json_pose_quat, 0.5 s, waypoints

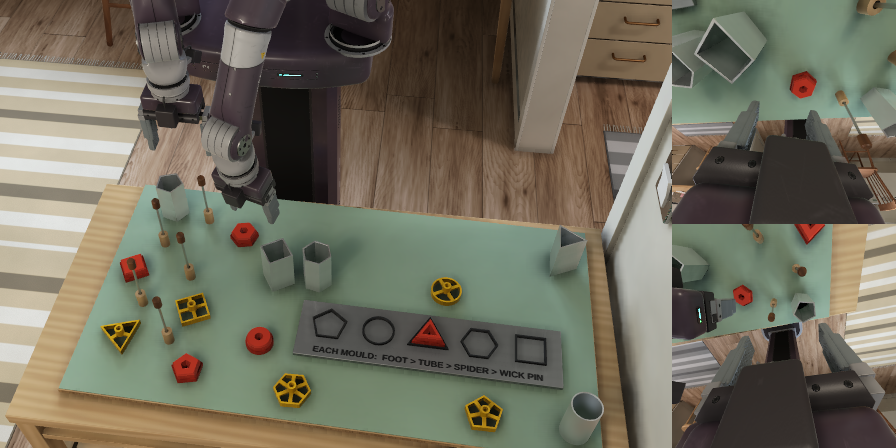R 338 -95 1067, 0 0 -100, 0 -100 0, 94. L 387 41 969, -21 7 -97, -30 -95 -1, 68. Base. Camera 1290 324 2018, -64 -9 -76, -14 99 0
{"right": {"position": [0.338, -0.095, 1.067], "rotation": [0.000, 1.000, 0.000, -0.001], "gripper": 0.094}, "left": {"position": [0.387, 0.041, 0.969], "rotation": [0.021, -0.982, 0.149, 0.111], "gripper": 0.068}, "base": [0.000, 0.000, 0.000]}

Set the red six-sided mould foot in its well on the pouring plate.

{"left": {"position": [0.370, 0.008, 0.924], "rotation": [0.016, -0.983, 0.137, 0.122]}}
